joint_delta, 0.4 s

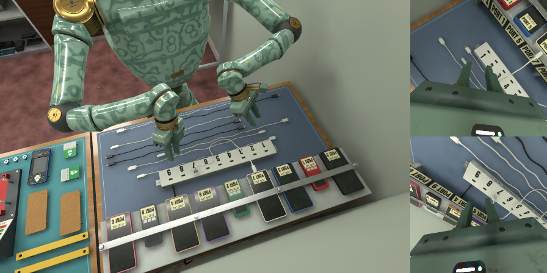R joints 64 35 -71 115 88 -126 77, 469 -160 162, 36 -14 -92, -54 77 -33, 29. L joints 72 31 -87 113 83 -131 -24, 481 169 155, 48 34 -81, 52 -85 -5, 32. Torso joints 389. Base. Camera 781 -194 832, -42 21 -88, 47 88 -1

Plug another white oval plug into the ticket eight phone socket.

R538490453452615425432500 L500468479431527457608500 B500500500
